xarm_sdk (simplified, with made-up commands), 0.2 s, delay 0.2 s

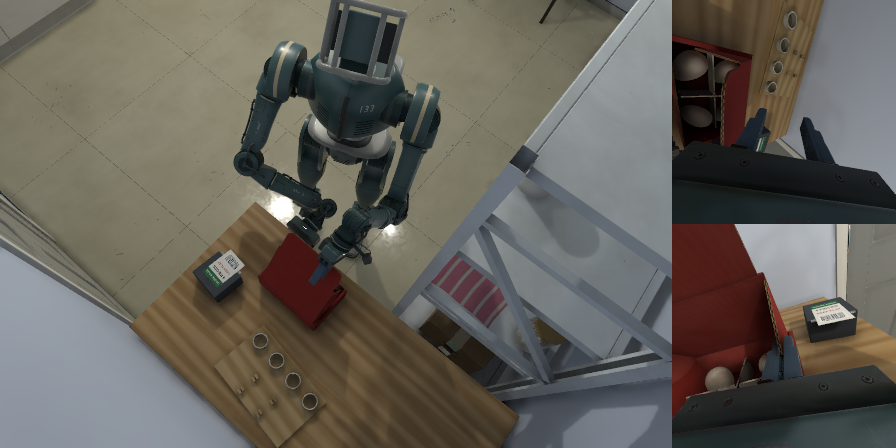R 498 -62 123, 90 -41 -14, -42 -91 -4, 2. L 586 84 299, 66 -26 -70, 65 -26 71, 48. Base. Camera 984 169 1671, -38 -6 -92, -32 95 7
right.set_servo_cartesian([497.8, -61.8, 122.8, -163.0, -81.5, -41.9])
right.set_gripper_position(19)
left.set_servo_cartesian([585.8, 84.1, 299.2, 134.7, -0.4, 68.5])
left.set_gripper_position(372)
base.move(0.0, 0.0, 0.0)

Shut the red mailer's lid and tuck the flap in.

right.set_servo_cartesian([498.7, -63.2, 119.3, -166.8, -80.8, -38.3])
right.set_gripper_position(24)
left.set_servo_cartesian([536.8, 46.1, 273.5, 137.5, 0.8, 67.7])
